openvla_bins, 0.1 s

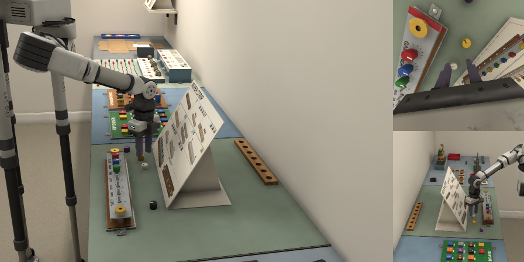R -178 68 1408, -5 92 39, 54 -30 79, 36. Base. Camera 670, 4 -92 -39

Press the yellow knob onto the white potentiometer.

128 130 129 128 127 128 83 128 128 128
